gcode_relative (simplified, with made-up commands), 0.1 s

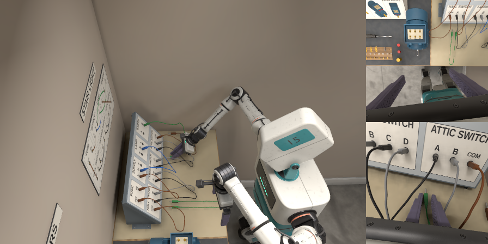R 491 -488 818, 64 -4 -77, -7 -100 0, 24. L 366 74 1229, 0 0 -100, 0 -100 0, 128. Base. Camera 580 608 2427, -9 -64 -76, -99 17 -2

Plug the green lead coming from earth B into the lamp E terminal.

T1 G91 G1 X0.0 Y0.0 Z0.0 A0.0 B0.0 C-0.2 S24.0
